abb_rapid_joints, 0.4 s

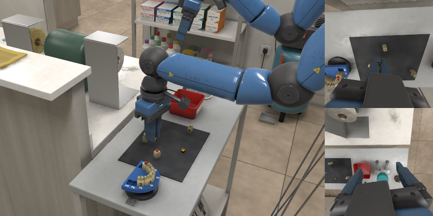R joints 1 18 109 0 -113 -1, 558 -223 232, 25 0 -97, 0 -100 0, 94. L joints -10 22 71 0 -93 -13, 563 130 52, 0 0 -100, -39 -92 0, 10. Torso joints 833. Base. Camera 364 870 632, 19 -82 -54, -97 -25 4
T_ROB_R: MoveAbsJ [0.9,18.2,109.5,0.1,-113.3,-0.9], vmax, fine, tool0;
T_ROB_R: g_MoveTo 94.0;
T_ROB_L: MoveAbsJ [-10.0,22.0,71.3,0.0,-93.3,-13.0], vmax, fine, tool0;
T_ROB_L: g_MoveTo 10.4;
Set_torso [832.6];
Set_base [0.0,0.0,0.0];

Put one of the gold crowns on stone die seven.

T_ROB_R: MoveAbsJ [0.9,18.3,109.4,0.1,-113.2,-0.9], vmax, fine, tool0;
T_ROB_L: MoveAbsJ [-0.4,19.9,81.0,0.0,-101.0,-22.6], vmax, fine, tool0;
T_ROB_L: g_MoveTo 7.5;
Set_base [0.1,-0.1,0.0];
